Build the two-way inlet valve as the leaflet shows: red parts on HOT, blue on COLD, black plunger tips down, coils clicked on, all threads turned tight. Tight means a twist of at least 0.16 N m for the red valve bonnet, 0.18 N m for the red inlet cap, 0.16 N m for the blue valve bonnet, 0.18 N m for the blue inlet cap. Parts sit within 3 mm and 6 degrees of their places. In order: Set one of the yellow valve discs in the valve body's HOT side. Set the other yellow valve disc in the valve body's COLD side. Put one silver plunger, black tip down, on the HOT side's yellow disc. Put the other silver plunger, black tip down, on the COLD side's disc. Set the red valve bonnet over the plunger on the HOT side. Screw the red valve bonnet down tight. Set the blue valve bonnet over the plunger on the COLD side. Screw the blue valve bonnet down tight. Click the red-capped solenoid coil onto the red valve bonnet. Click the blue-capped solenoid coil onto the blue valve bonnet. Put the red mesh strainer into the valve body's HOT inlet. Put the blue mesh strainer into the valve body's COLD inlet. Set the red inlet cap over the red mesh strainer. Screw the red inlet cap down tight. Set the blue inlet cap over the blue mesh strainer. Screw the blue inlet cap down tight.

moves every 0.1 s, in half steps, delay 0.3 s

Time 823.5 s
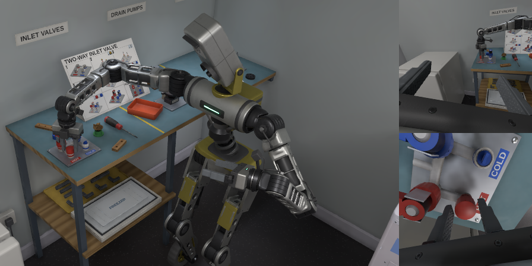C535 R387780606500600500599500486041e422716669 L525714515408507539539534586110e612761530

R500500500500398500500
R500500500500388500500
R500500500500386500500
R500500500500386500500e500496502
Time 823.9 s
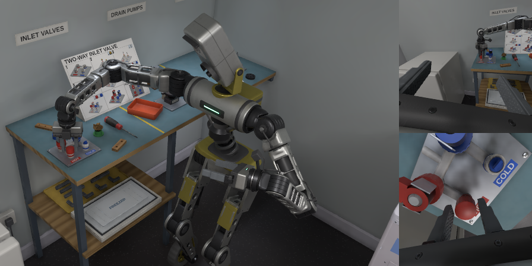C535 R387781606500600500598500520041e422717669 L525714515408507539539534586110e612761530

R500500500498386500500
R500500500498386500500
R500500502500386500500
R500500500500386500500
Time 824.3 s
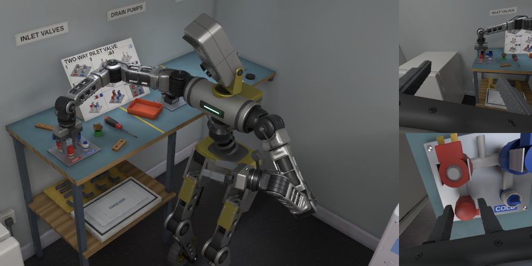C535 R387781606500600499541501591041e422717669 L525714515408507539539534586110e612761530

R500500498500386500500
R500500500500386502500e498496498
R500500500498386502500
R500500500498386500500
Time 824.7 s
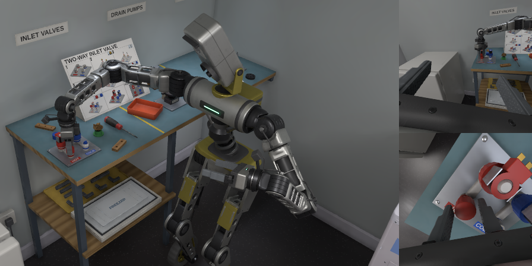C535 R387781606501600500460500591041e422717668 L525714515408507539539534586110e612761530

R500500500500386500500
R500500500500384500500
R500500500500384500500
R500500500500386500500e498492498
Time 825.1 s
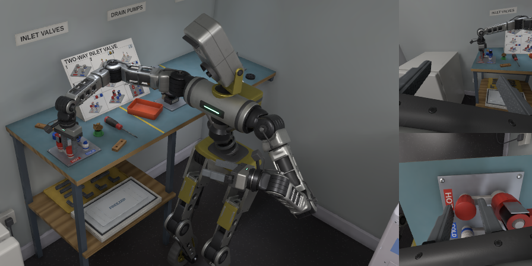C535 R387781606500600499409500540041e422717669 L525714515408507539539534586110e612761530

R500500500500386500500
R498498500498386500500
R500500500500412500500
R500500500500456500500
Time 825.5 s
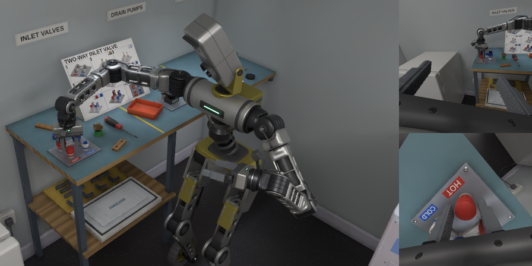C535 R387781606500600500409500458041e422717669 L525714515408507539539534586110e612761530

hold
hold
hold
hold
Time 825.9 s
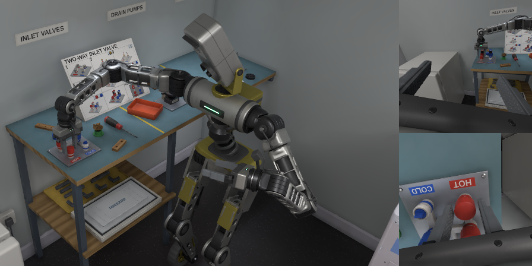C535 R387781606500600500442500419041e422717668 L525714515408507539539534586110e612761530

R500502500
hold
R500502500
hold
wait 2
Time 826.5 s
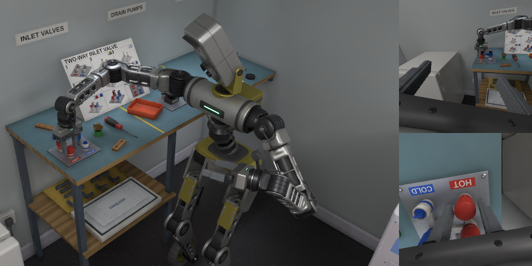C535 R387781606500600500441500419041e422717669 L525714515408507539539534586110e612761530

R500500500500500500479
hold
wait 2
R500500500500524500500
R500500500500570500500
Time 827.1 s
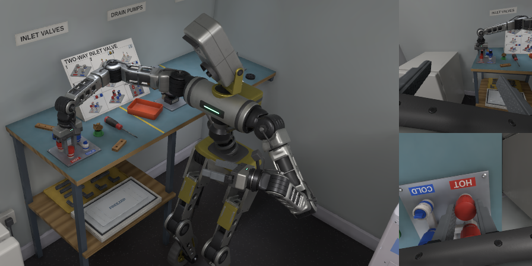C535 R387781606501600500441500419032e422717668 L525714515408507539539534586110e612761530

R500500500500602500500
R500500500500612500500
R500500500500612500500
R500500500500612500500e498496498
